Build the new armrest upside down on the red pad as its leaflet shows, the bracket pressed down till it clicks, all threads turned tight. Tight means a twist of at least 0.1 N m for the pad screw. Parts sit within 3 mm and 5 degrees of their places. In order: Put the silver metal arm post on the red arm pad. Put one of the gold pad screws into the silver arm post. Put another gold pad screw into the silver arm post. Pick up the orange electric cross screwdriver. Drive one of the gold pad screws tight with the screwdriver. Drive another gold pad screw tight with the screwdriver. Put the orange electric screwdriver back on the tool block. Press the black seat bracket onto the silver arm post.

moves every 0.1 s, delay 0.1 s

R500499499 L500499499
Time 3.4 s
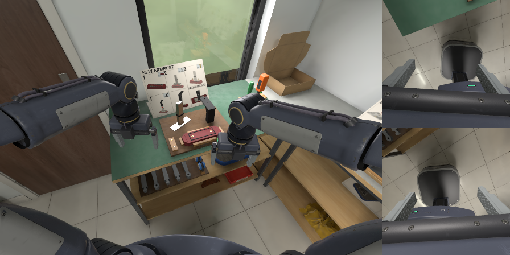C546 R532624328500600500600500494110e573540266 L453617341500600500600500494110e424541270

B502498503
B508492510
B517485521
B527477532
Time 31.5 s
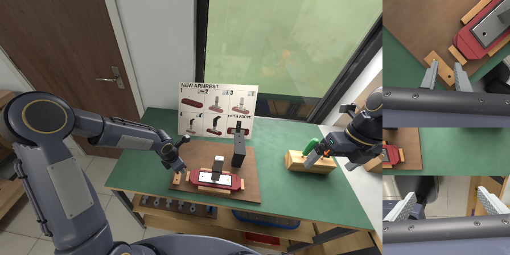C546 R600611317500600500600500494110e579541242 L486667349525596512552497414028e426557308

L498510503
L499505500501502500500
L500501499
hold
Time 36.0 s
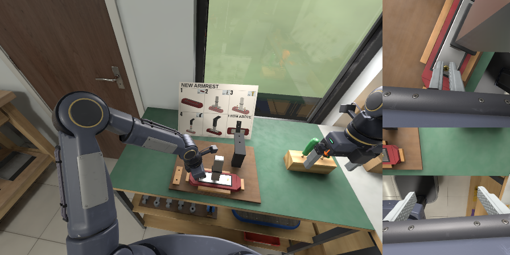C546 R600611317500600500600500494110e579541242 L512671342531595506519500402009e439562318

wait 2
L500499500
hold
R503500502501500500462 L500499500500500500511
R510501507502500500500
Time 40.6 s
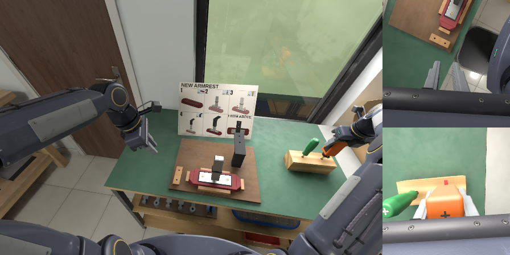C546 R652644362503596526599500487042e597565294 L467616336531595506519500402020e419541263

R499499499500500500490
R499499499500500500490
R499499499500500500490
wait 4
R499492499
R499484499
R499471499
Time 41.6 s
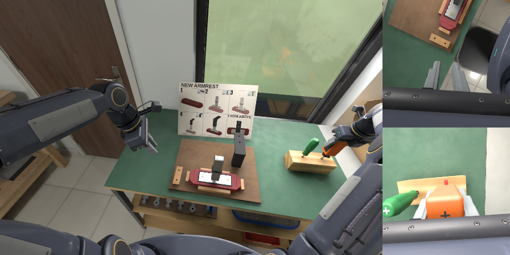C546 R652643362503596526599501487042e597564294 L467616336531595506519500402020e419541263

R499462498
R499456498
R499455498
R495461496
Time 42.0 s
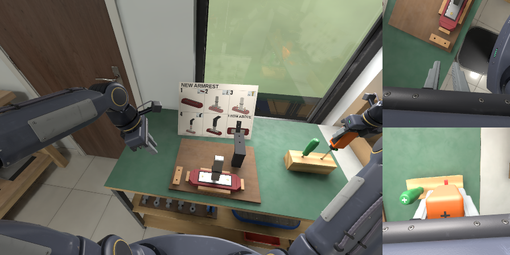C546 R652628362503596526599500487042e595562292 L467616336531595506519500402020e419541263

R488469492
R476480484
R465489477
R455496475 L499499499501500500500
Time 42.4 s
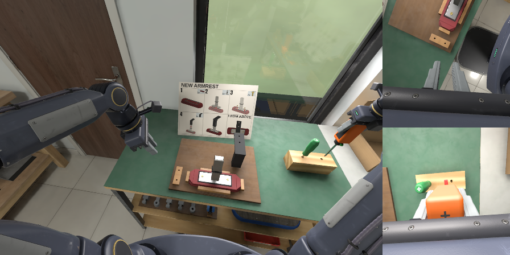C546 R645618358503596526599500487042e591556287 L467616336531595506519500402020e419541263

R448499475 L499499499
R444501479
R444501484
R442502488
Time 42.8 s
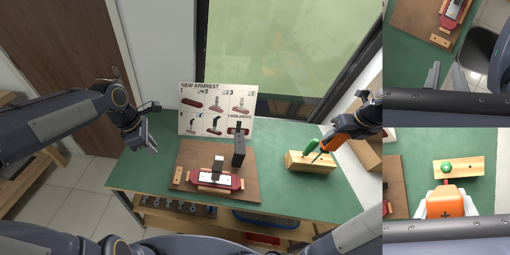C546 R624618349504596526599500487042e583544271 L467616336530595506519500402020e419541263

R443502491
R442503492
R442503493
R441503493501500500500
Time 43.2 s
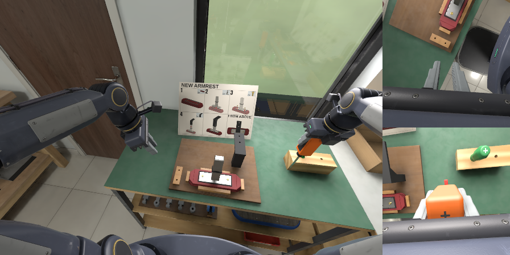C546 R601620346503596526599500487042e579541259 L467616336530595506519500402020e419541263

R442502493
R443502493
R442503493
R442503493
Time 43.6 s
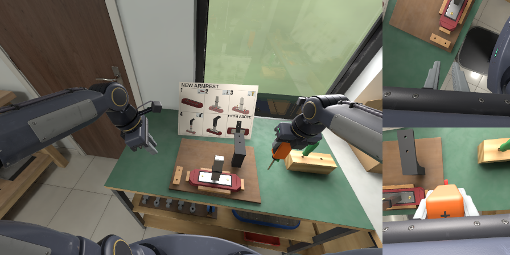C546 R577621343504596527599500487042e579540253 L467616336530595506519500402020e419541263

R442503493
R443503493
R444504493
R453506494
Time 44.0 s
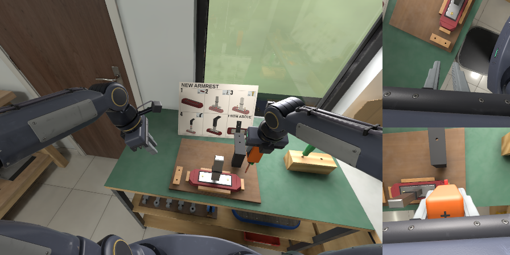C546 R553623341504596527599500487042e577540255 L467616336530595506519500402020e419541263

R462509495
R477513497
R488515498
R496510499
